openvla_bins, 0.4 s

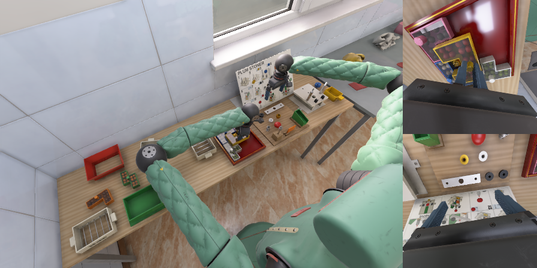R 439 -244 1105, 8 57 82, -84 48 -26, 110. L 220 12 1050, -6 56 83, -7 82 -56, 15. Base. Camera 958, -8 -57 -82

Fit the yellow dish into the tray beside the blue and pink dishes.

128 128 128 128 128 128 255 128 132 134 128 128 128 0 128 128 128
